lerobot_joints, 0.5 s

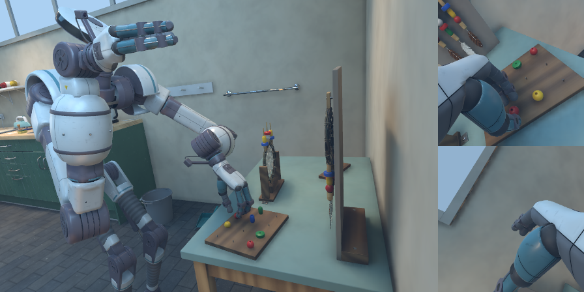R joints 68 14 4 132 19 -82 101, 740 -226 596, 73 68 3, 68 -72 -9, 119, tips 21 -14 152, 30 130 154, 6 130 155. L joints 70 33 -60 115 22 -85 58, 679 26 50, 0 0 -100, -100 10 0, 27, tips 21 -35 153, 33 -81 155, 9 -82 154. Torso joints 423. Base. Camera 1161 -660 501, -58 77 -25, 81 57 -13
{"right_j1.pos": 67.8, "right_j2.pos": 14.5, "right_j3.pos": 4.2, "right_j4.pos": 132.1, "right_j5.pos": 19.0, "right_j6.pos": -82.2, "right_j7.pos": 100.7, "right_grip.pos": 100, "right_thumb_x.pos": 21.3, "right_thumb_y.pos": -13.6, "right_thumb_z.pos": 151.9, "right_index_x.pos": 30.0, "right_index_y.pos": 129.6, "right_index_z.pos": 153.6, "right_middle_x.pos": 5.7, "right_middle_y.pos": 130.3, "right_middle_z.pos": 154.5, "left_j1.pos": 70.3, "left_j2.pos": 32.8, "left_j3.pos": -60.2, "left_j4.pos": 114.9, "left_j5.pos": 21.8, "left_j6.pos": -85.2, "left_j7.pos": 58.5, "left_grip.pos": 22, "left_thumb_x.pos": 21.3, "left_thumb_y.pos": -34.5, "left_thumb_z.pos": 153.4, "left_index_x.pos": 33.5, "left_index_y.pos": -81.3, "left_index_z.pos": 154.7, "left_middle_x.pos": 9.0, "left_middle_y.pos": -81.5, "left_middle_z.pos": 154.2, "t1.pos": 423.5, "forward.pos": 0.0, "left.pos": 0.0, "turn_left.pos": 0.0}

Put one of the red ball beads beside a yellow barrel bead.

{"right_j1.pos": 67.7, "right_j2.pos": 14.5, "right_j3.pos": 4.2, "right_j4.pos": 132.1, "right_j5.pos": 19.1, "right_j6.pos": -82.2, "right_j7.pos": 100.7, "right_grip.pos": 100, "right_thumb_x.pos": 21.2, "right_thumb_y.pos": -13.5, "right_thumb_z.pos": 151.9, "right_index_x.pos": 30.0, "right_index_y.pos": 129.5, "right_index_z.pos": 153.6, "right_middle_x.pos": 5.7, "right_middle_y.pos": 130.2, "right_middle_z.pos": 154.5, "left_j1.pos": 69.5, "left_j2.pos": 32.9, "left_j3.pos": -60.8, "left_j4.pos": 114.0, "left_j5.pos": 20.8, "left_j6.pos": -83.7, "left_j7.pos": 58.8, "left_grip.pos": 22, "left_thumb_x.pos": 21.4, "left_thumb_y.pos": -34.3, "left_thumb_z.pos": 153.4, "left_index_x.pos": 33.4, "left_index_y.pos": -81.4, "left_index_z.pos": 154.7, "left_middle_x.pos": 9.0, "left_middle_y.pos": -81.6, "left_middle_z.pos": 154.2, "t1.pos": 423.6, "forward.pos": -0.1, "left.pos": 0.0, "turn_left.pos": 0.0}
